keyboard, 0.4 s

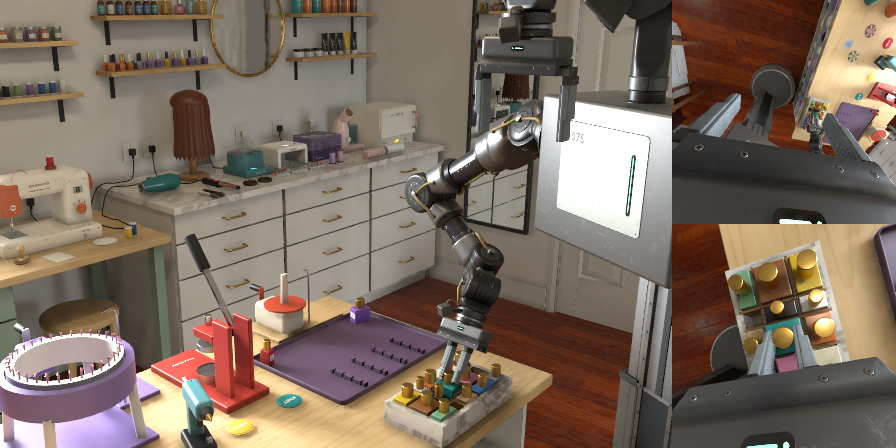R 251 788 1463, -35 87 -35, -70 0 71, 25. L 253 157 989, 0 100 0, -74 0 68, 110. Base. Camera 881, 0 28 96, 100 1 0

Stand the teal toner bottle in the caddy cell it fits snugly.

R> f11 w1 x25
